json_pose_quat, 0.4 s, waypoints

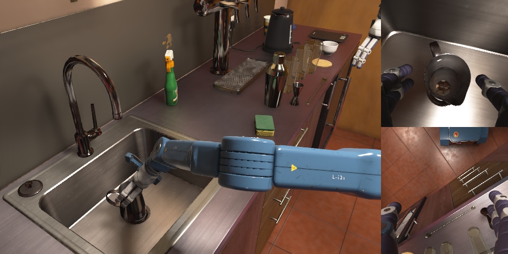R 547 -225 1132, 0 0 -100, 0 100 0, 126, tips 0 -75 146, 12 74 147, -12 74 147. L 545 693 852, 42 43 -80, 71 -71 0, 94, tips 0 56 145, 12 -55 146, -12 -55 146. Camera -187 785 1566, 77 -31 -56, -38 -92 -1
{"right": {"position": [0.547, -0.225, 1.132], "rotation": [0.002, 0.000, -1.000, 0.000], "gripper": 0.126, "thumb": [0.000, -0.075, 0.146], "index": [0.012, 0.074, 0.147], "middle": [-0.012, 0.074, 0.147]}, "left": {"position": [0.545, 0.693, 0.852], "rotation": [0.123, -0.876, -0.363, -0.292], "gripper": 0.094, "thumb": [0.000, 0.056, 0.145], "index": [0.012, -0.055, 0.146], "middle": [-0.012, -0.055, 0.146]}}

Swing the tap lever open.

{"right": {"rotation": [0.001, 0.000, -1.000, 0.000]}, "left": {"position": [0.545, 0.693, 0.881], "rotation": [0.123, -0.877, -0.363, -0.291], "thumb": [0.000, 0.057, 0.146], "index": [0.012, -0.056, 0.147], "middle": [-0.012, -0.056, 0.146]}}
